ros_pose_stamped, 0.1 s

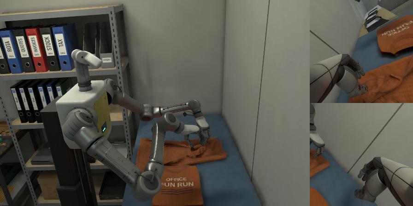R 604 23 323, 24 8 -97, 92 30 26, 33, tips 15 26 134, 25 75 135, 6 75 135, -11 76 131. L 660 374 139, 0 0 -100, -51 86 0, 27, tips 15 -29 134, 24 -72 136, 6 -72 135, -11 -73 131. Base. Camera 544 -1156 1077, -11 91 -40, 99 9 -7
right_pose: {position: {x: 0.6045, y: 0.0226, z: 0.3227}, orientation: {x: 0.580, y: 0.804, z: 0.106, w: 0.076}}
right_gripper: {position: 0.0329}
right_thumb: {thumb_x: 0.0146, thumb_y: 0.0262, thumb_z: 0.1341}
right_index: {index_x: 0.0249, index_y: 0.0753, index_z: 0.1354}
right_middle: {middle_x: 0.0063, middle_y: 0.0751, middle_z: 0.1350}
right_ring: {ring_x: -0.0113, ring_y: 0.0761, ring_z: 0.1309}
left_pose: {position: {x: 0.6602, y: 0.3740, z: 0.1385}, orientation: {x: -0.264, y: 0.964, z: 0.000, w: 0.000}}
left_gripper: {position: 0.0270}
left_thumb: {thumb_x: 0.0150, thumb_y: -0.0291, thumb_z: 0.1343}
left_index: {index_x: 0.0245, index_y: -0.0723, index_z: 0.1358}
left_middle: {middle_x: 0.0064, middle_y: -0.0721, middle_z: 0.1352}
left_ring: {ring_x: -0.0112, ring_y: -0.0728, ring_z: 0.1313}
base: {forward: 0.0000, left: 0.0000, turn_left: 0.000}

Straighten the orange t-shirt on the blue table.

right_pose: {position: {x: 0.6024, y: 0.0225, z: 0.3167}, orientation: {x: 0.571, y: 0.811, z: 0.102, w: 0.074}}
right_gripper: {position: 0.0439}
right_thumb: {thumb_x: 0.0135, thumb_y: 0.0205, thumb_z: 0.1341}
right_index: {index_x: 0.0249, index_y: 0.0810, index_z: 0.1354}
right_middle: {middle_x: 0.0063, middle_y: 0.0810, middle_z: 0.1350}
right_ring: {ring_x: -0.0113, ring_y: 0.0816, ring_z: 0.1309}
left_pose: {position: {x: 0.6547, y: 0.3802, z: 0.1407}, orientation: {x: -0.308, y: 0.951, z: 0.000, w: -0.001}}
left_gripper: {position: 0.0411}
left_thumb: {thumb_x: 0.0140, thumb_y: -0.0213, thumb_z: 0.1343}
left_index: {index_x: 0.0245, index_y: -0.0801, index_z: 0.1358}
left_middle: {middle_x: 0.0064, middle_y: -0.0804, middle_z: 0.1352}
left_ring: {ring_x: -0.0112, ring_y: -0.0806, ring_z: 0.1313}
base: {forward: -0.0001, left: 0.0000, turn_left: 0.000}
